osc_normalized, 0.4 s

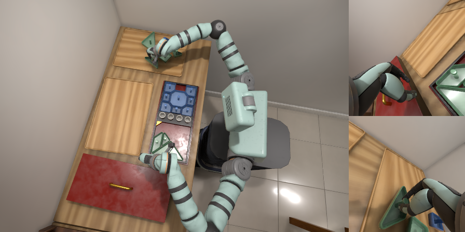R 676 -342 45, 0 0 -100, 83 -56 0, 2, tips 13 28 104, 13 48 105, 6 37 60. L 557 250 127, 0 0 -100, -100 0 0, 14, tips 12 -21 105, 13 -58 105, 5 -37 62. Base. Camera 452 301 978, 3 -31 -95, -98 -18 3

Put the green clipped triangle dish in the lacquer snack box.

[-0.053, 0.155, 0.284, -0.003, -0.007, 0.121, 1.00, 0.000, 0.007, -0.002, 0.000, 0.000, 0.000, 0.000, 0.001, -0.020, 0.000, 0.000, 0.000, 0.000, 0.000, 0.000, 0.65, 0.000, 0.000, 0.000, 0.000, 0.000, 0.000, 0.000, 0.000, 0.000, 0.000, 0.000, 0.000]
